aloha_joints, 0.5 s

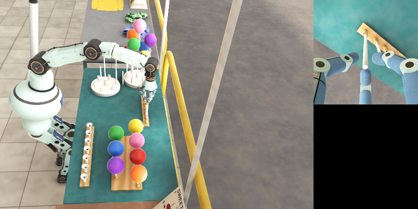R joints 26 52 42 3 79 -115, 586 -300 225, -2 -1 -100, 3 100 -1, 24, tips 0 -20 147, 17 10 146, -17 10 147. Torso joints 252. Base. Camera 143 -1703 1435, 26 72 -65, 96 -27 8
[0.462, 0.905, 0.735, 0.051, 1.373, -2.005, 0.17, 0.000, -0.020, 0.147, 0.017, 0.010, 0.146, -0.017, 0.010, 0.147, 0.252, 0.000, 0.000, 0.000]

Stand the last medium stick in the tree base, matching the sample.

[0.455, 0.947, 0.816, 0.052, 1.248, -2.005, 0.07, 0.000, -0.012, 0.147, 0.011, 0.007, 0.147, -0.010, 0.006, 0.147, 0.252, 0.000, 0.000, 0.000]
